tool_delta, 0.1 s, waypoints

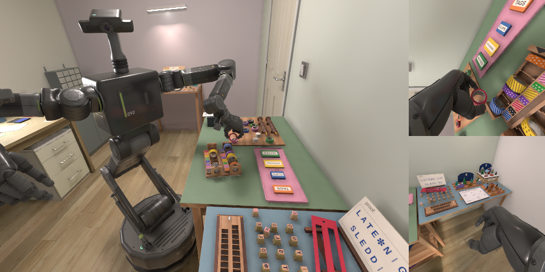R -359 264 300, 38 88 27, 57 0 -82, 21, tips 15 21 125, 15 71 125, 6 43 75, -10 40 66, -21 39 60. L 118 435 809, -5 91 42, -100 -8 6, 24, tips 15 -19 124, 15 -72 125, 7 -45 62, -10 -43 56, -22 -42 51. Base. Camera 547, -3 46 89, 100 6 0

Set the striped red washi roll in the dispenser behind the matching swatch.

R500500500500499500499t500500500i500500500m500500500r500500500l500500500 L527514494499476487484t501484497i502515496m500501501r501501501l501500501 B500500500
